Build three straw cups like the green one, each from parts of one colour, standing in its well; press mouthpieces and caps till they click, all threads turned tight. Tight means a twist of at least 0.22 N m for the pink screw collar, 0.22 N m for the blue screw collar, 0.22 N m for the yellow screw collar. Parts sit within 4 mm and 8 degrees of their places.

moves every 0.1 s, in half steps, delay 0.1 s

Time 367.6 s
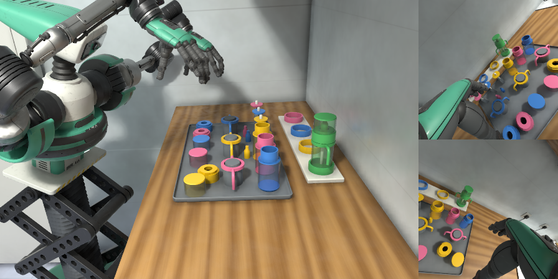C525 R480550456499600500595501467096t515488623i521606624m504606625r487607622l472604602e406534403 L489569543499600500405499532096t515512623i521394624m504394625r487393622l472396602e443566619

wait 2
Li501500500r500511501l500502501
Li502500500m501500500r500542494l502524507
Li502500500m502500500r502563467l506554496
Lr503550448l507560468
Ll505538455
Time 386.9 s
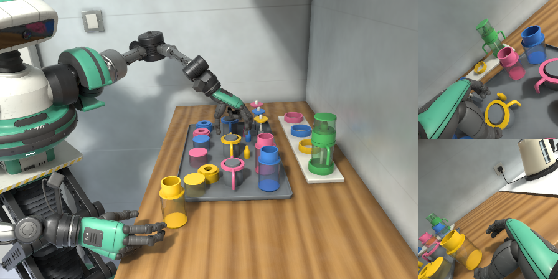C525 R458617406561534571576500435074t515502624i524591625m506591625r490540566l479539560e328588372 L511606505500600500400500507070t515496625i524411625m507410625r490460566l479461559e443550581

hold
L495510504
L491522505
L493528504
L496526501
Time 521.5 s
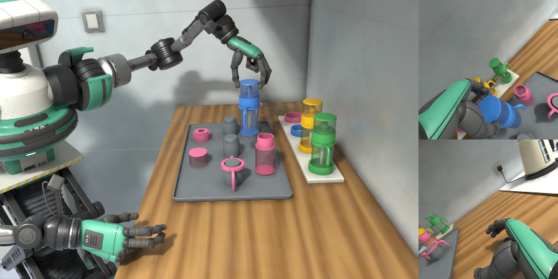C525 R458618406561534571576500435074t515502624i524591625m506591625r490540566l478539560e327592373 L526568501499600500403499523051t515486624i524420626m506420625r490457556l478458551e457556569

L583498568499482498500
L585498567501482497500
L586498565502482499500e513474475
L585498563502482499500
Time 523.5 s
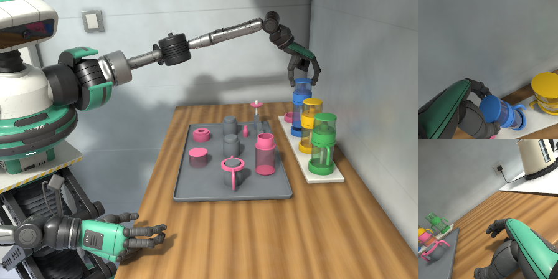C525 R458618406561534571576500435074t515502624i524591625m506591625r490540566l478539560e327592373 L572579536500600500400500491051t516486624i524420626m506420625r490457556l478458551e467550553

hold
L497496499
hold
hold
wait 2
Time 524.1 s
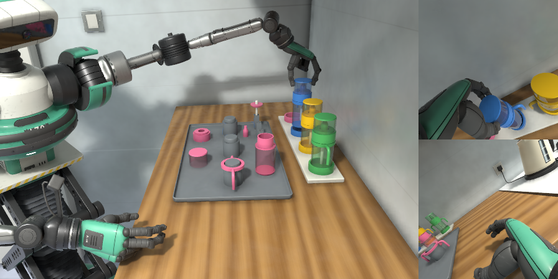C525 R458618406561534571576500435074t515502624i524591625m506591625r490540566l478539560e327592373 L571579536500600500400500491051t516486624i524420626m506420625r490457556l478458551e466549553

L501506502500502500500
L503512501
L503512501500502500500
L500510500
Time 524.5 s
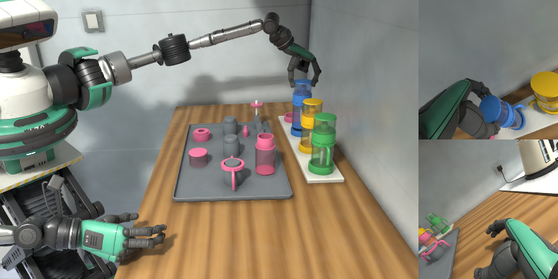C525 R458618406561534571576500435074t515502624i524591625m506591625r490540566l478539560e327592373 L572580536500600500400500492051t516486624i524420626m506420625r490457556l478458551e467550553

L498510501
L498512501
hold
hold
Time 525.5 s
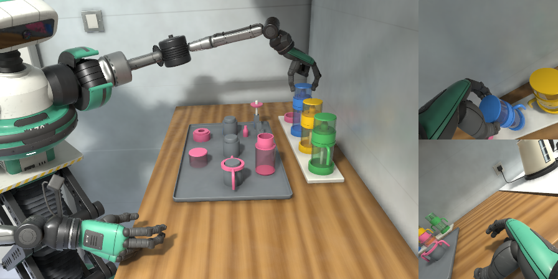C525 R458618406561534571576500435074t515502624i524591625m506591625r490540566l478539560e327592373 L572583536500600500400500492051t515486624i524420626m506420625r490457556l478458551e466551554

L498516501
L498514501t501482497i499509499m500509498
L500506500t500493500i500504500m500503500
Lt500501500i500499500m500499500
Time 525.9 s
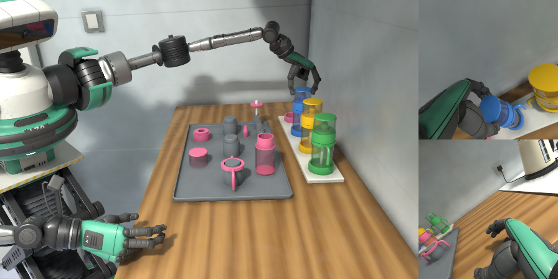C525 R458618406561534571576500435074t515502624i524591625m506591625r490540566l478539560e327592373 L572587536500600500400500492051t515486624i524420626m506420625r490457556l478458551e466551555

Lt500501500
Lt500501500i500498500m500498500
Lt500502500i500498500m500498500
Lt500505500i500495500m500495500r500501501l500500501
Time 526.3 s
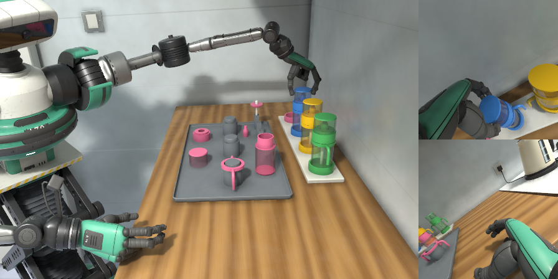C525 R458618406561534571576500435074t515502624i524591625m506591625r490540566l478539560e327592373 L572587536500600500400500492055t515488625i525418626m506419625r490457556l478458551e466551555

Li499496500r500502503l501502503
Lt500503500i499498500r500503505l501503504
Lm501499500r500502506l500501504
L500496500l500501503
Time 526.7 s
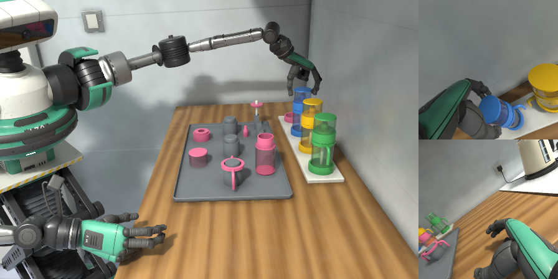C525 R458618406561534571576500435074t515502624i524591625m506591625r490540566l478539560e327592373 L572587536500600500400500492064t515493625i524414626m506414625r490459559l479460554e466552555

L499470498t500499500
L496442495500502500500i500501500m500502500r500500504l501501504
L484440478500512500500t500496500i500504500m500505500r500500503
L469458455500526500500t500496500
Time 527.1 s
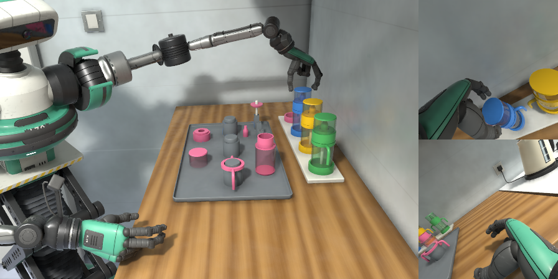C525 R458618406561534571576500435074t515502624i524591625m506591625r490540566l478539560e327592373 L572581536500600500400500493063t515493625i524414626m507414625r490460564l479461558e466550553

L456482434502538499500t500496500i500504500m500504500
L445500421500546500500t500499500i500501500m500501500
L443510415500550500500t500493499i500504499m500504499r500500499l500499499
L443512413500552500500t500501500i500501500m500501500r500500501
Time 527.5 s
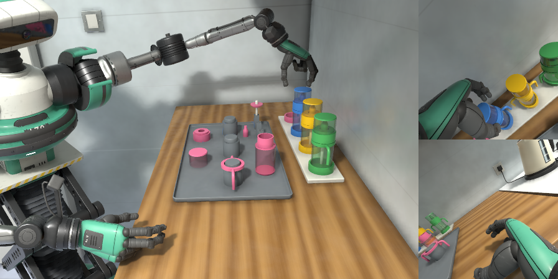C525 R458618406561534571576500435074t515502624i524591625m506591625r490540566l478539560e327592373 L563576523501600500402500519055t515489625i524418626m506419625r490460566l479461560e464551559

L442512412498552501500t500493500i500504500m500504500r500500499e493504511
L440512412499550503500t500501500i500499500m500498500r500500501l500500501
L440512412499550503500i500499500m500498500
L442514412499552503500
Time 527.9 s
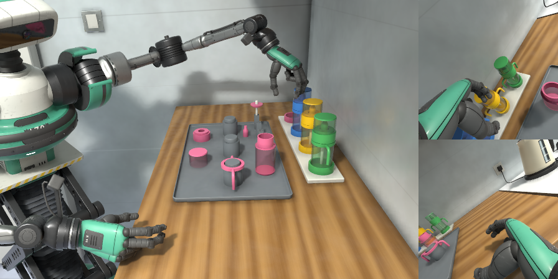C525 R458618406561534571576500435074t515502624i524591625m506591625r490540566l478539560e327591373 L551579504501600500416500554047t515484624i524421625m506422625r490460566l479461559e462553562

L442512412498552501500
L443514413500550500500
L451526427500544500500
L463540443498536501500e508500485
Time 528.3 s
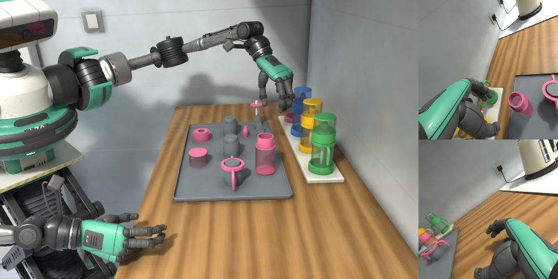C525 R458618406561534571576500435074t515502624i524591625m506591625r490540566l478539560e327592373 L538581485501600501442500581052t515486624i524420625m506420625r490460567l478461560e464553559

L478550463498522501500e502502493
L488552483
L494536496
L498512501
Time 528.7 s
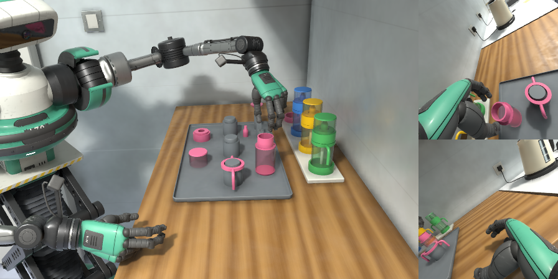C525 R458618406561534571576500435074t515502624i524591625m506591625r490540566l478539560e327592373 L532591477501600500457500590052t515487624i524420625m506420625r490460567l478461560e465554557

L501500502
hold
L500502500
L502514499
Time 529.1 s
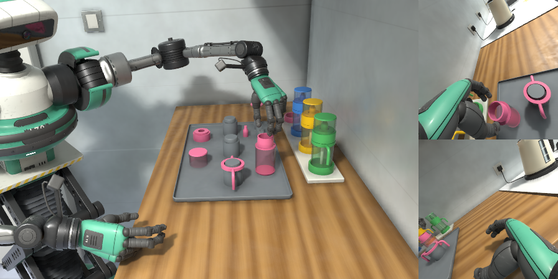C525 R458618406561534571576500435074t515502624i524591625m506591625r490540566l478539560e327592373 L532593477500600500457500590052t515487624i524420625m506420625r490460567l478461560e465554558

L502526499
L502532499
L500532500
L500522500
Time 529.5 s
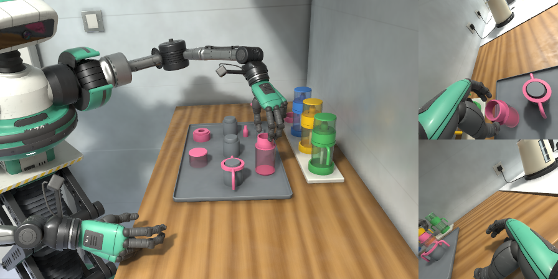C525 R458618406561534571576500435074t515502624i524591625m506591625r490540566l478539560e327592373 L533598477500600500457500590052t515487624i524420625m506420625r490460567l478461560e465555558

hold
hold
Lt500498500i500502500m500502500
Lt500492500i500508500m500507500
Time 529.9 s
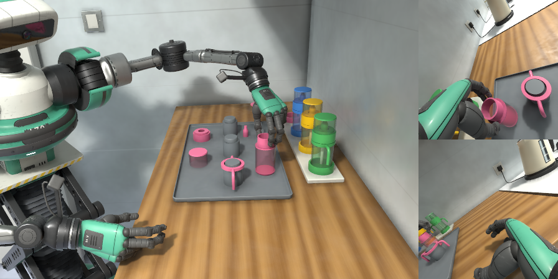C525 R458618406561534571576500435074t515502624i524591625m506591625r490540566l478539560e327592373 L533601477500600500457500590052t515486624i524420625m506420625r490460567l478461560e465556558

Lt500488500i500512500m500512500
Lt500496500i500502500m500501500r500500499l500500499
Lt501490498i499503499m500502499r500500497l501500498
Lt502483496i499506498m500504498l501500497
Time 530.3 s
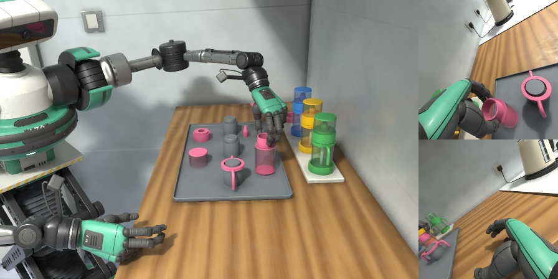C525 R458618406561534571576500435074t515502624i524591625m506591625r490540566l478539560e327592373 L533601476500600500457500590041t515481625i524425626m507425625r490460566l478461559e465556558

L500496500t501483496i499509498m499507498r500500497
L497468499t501483497i499512498m499509498r500500497l501500497
L494436496m500510498r500500497
L480416483m500509498r500500497l500500498
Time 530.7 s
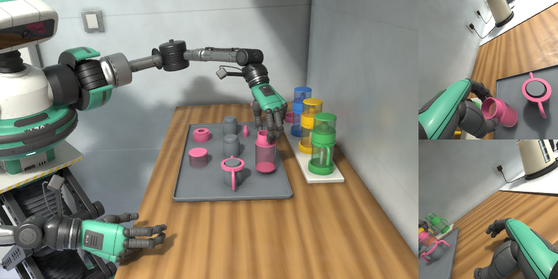C525 R458618406561534571576500435074t515502624i524591625m506591625r490540566l478539560e327592373 L533596476501600500457500590038t515479624i524425625m506426625r490460562l479461556e465556558

L463414470t502482496i499510498r500500497l500500498
L442436451e501474489
L428464439m500507498r500499497l500499498
L421486431
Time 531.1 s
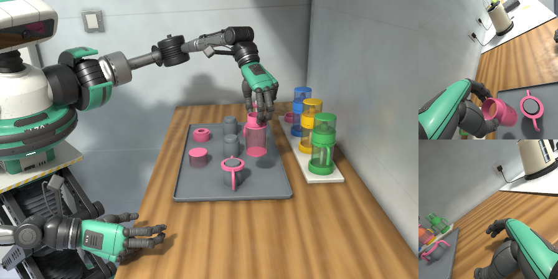C525 R458618406561534571576500435074t515502624i524591625m506591625r490540566l478539560e327592373 L523581468501600500456500590038t515479624i524426625m506427625r490460559l479460554e465551556

L418498428
L416502428r499499499l500499499
L416502428e507478475
L416500428499500503500
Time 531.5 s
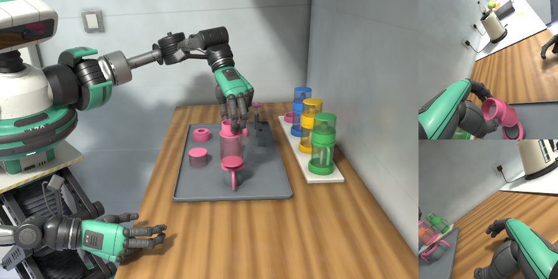C525 R458618406561534571576500435074t515502624i524591625m506591625r490540566l478539560e327592373 L506581453501600500456500590038t515479624i524426625m506427625r490459557l478459552e466549553

L416500428r500498499l500499499
L417502430
L418504430
L422514433e507472443
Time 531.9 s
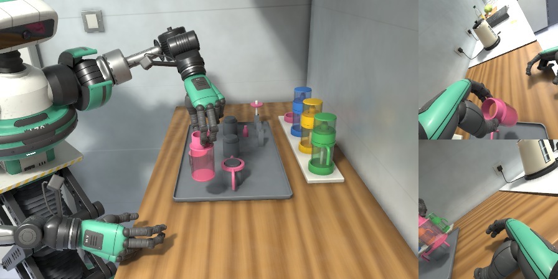C525 R458618406561534571576500435074t515502624i524591625m506591625r490540566l478539560e327592373 L488581438500600500456500590038t515479624i524426625m506427625r490457556l478458551e468544545

L427526437e505476444
L445532453e505488456
L463540470e505500471
L478546484
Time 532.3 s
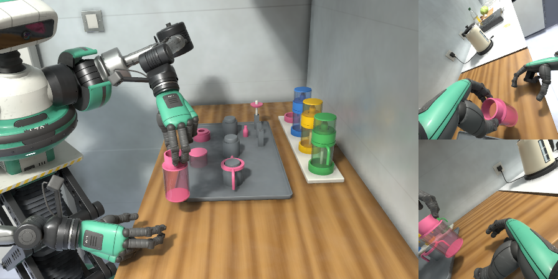C525 R458618405561534571576500435074t515502624i524591625m506591625r490540566l478539560e327592373 L474587426500600500456500590038t515479624i524426625m506427625r490457556l478458551e470539534

L486552490
L492550494
L497548497
L500536500
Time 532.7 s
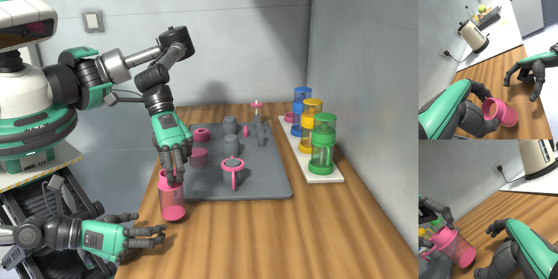C525 R458618406561534571576500435074t515502624i524591625m506591625r490540566l478539560e327591374 L472598424500600500456500590038t515479624i524426625m506427625r490457556l478458551e471542530

L501522502
L501508502
hold
L500504500
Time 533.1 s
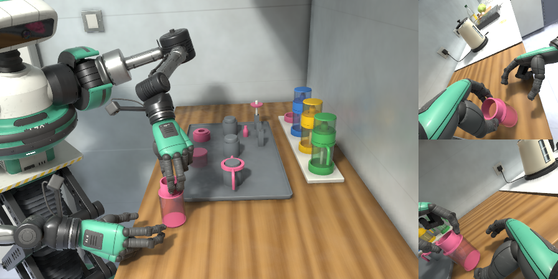C525 R458618406561534571576500435074t515502624i524591625m506591625r490540566l478539560e327591374 L471602424500600499456501590038t515479624i524426625m506427625r490457556l478458551e472544530

hold
L501504502
L501502502
L501500502t501485497i499508499m500506499
Lt500494499i499503499m500502499
Lt500501500i500499500m500499500
Lt500501500i500499500m500499500
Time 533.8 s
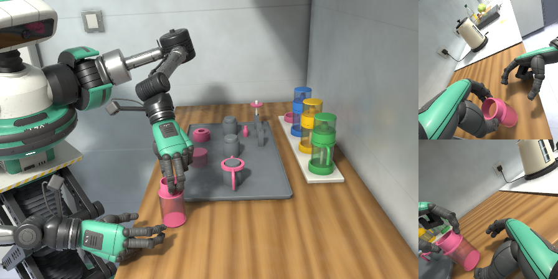C525 R458618406561534571576500435074t515502624i524591625m506591625r490540566l478539560e327591374 L472602424500600500456500590039t515480624i524425625m506426625r490457556l478458551e472544530

Lt500502500i500499500m500499500
Lt500502500i500498500m500498500
Lt500505500i500496500m500495500r500500501l500500501
Li500496500m500496500r500503503l501502503
Lt500503500i500498500r500502506l501503504
Lr500501504l500501503
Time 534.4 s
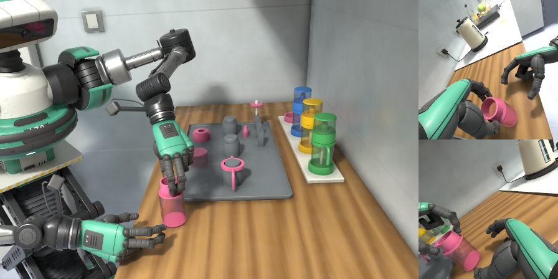C525 R458618406561534571576500435074t515502624i524591625m506591625r490540566l478539560e327591374 L472602424500600500456500590049t515485624i524421625m506421625r490458557l478458552e472544530

L500496500t500502500i500499500m500498500r500500503l500500502
L504476505500498500500t500507500i500493500m500493500r500500502l500500502e496488508
L513456515500490500500t500510500i500490500m500490500r500500502e492480515
L533468538500472500500r500500502l500500502e493490530
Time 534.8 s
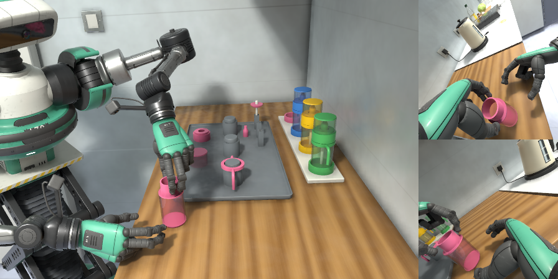C525 R458618406561534571576500435074t515502624i524591625m506591625r490540566l478539560e327591374 L472600424500600500456500590055t515488624i524418625m506418625r490459562l478460556e471543530

L556500562500454500500r500500502e494506546
L569514577500444500500r500500502l501500502e494514552
L572520580503442501500r500500502e494516546
L571518578502442499500e493514538
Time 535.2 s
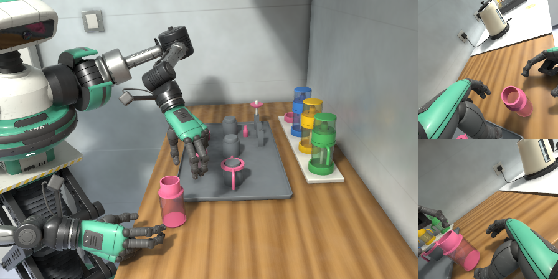C525 R458618406561534571576500435074t515502624i524591625m506591625r490540566l478539560e327592373 L482598436500600499431500573071t515496624i524410625m506410625r490459565l478460558e470543539

L571522576502442499500l500501501e494516533
L571520576500442500500e494516527
L571520578500442500500e495516523
L562516568502448499500e496512520
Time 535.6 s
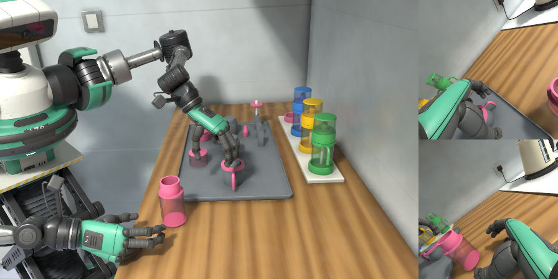C525 R458618406561534571576500435074t515502624i524591625m506591625r490540566l478539560e327592373 L498602452500600499407500537071t515496624i524410625m506410625r490459566l478461559e468547547

L549514555502458499500e498506507
L529508533502476499500
hold
hold
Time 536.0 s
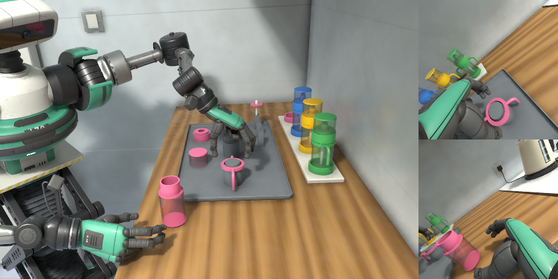C525 R458618406561534571576500435074t515502624i524591625m506591625r490540566l478539560e327592373 L508605464500600499400500508071t515496624i524410625m506410625r490459566l478461560e468549550

hold
L497514499
L499526498
L499532498
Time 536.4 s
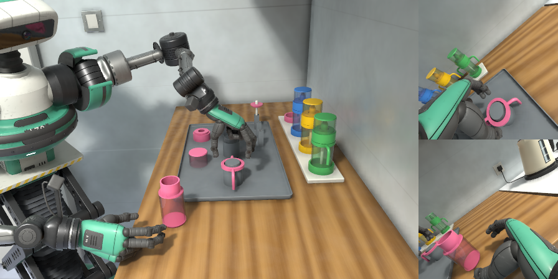C525 R458618406561534571576500435074t515502624i524591625m506591625r490540566l478539560e327592373 L508606464500600500400500507071t515496624i524410625m506410625r490459566l478461560e468549550

L500530500t500497500i500503500m500503500
L498518501t500492500i500509500m500508500
L498504501t500488500i500512500m500512500
Lt500497500i499502500m500501500
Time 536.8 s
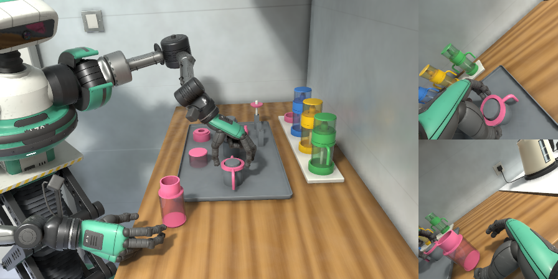C525 R458618406561534571576500435074t515502624i524591625m506591625r490540566l478539560e327592373 L508612464500600500400500508064t515493624i524414625m506414625r490459566l478461560e468551549

Lt501491500i499503500m500502500r500500498l501499498
Lt501483499i499506500m500505499r500500497
L500494500t501482498i499509499m500508498l501500497
L500466500t501482497i499512499m500510498r500500497l500500498
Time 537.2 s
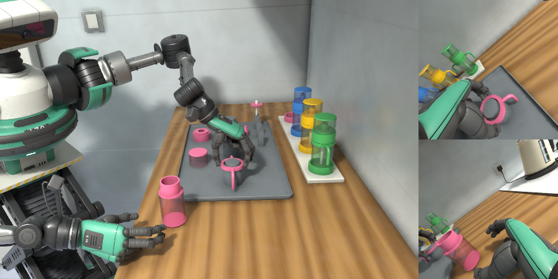C525 R458618406561534571576500435074t515502624i524591625m506591625r490540566l478539560e327592373 L508612464500600500400500508057t515489625i524416625m506417625r490459564l479460558e468551549

L497436497t501482497i499513499m500510498r500500497l500500498
L487418485500504500500i499512499r500500497l501500498e496472495
L474414473500510500500t501481498i499511499m500509499r500500497l501499498e498466486
L459428457500522500500e499470484
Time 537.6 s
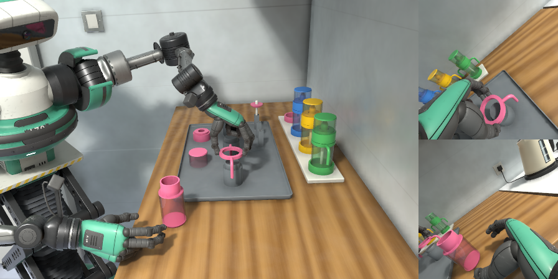C525 R458618406561534571576500435074t515502624i524591625m506591625r490540566l478539560e327592373 L507601462500600500400500509056t515489624i524418625m506419625r490460561l479460555e468548549

L445448442500534500500r500499497l500500498e501474477
L435462430500538500500
L432468425500540500500l500500498
L429472424500540500500
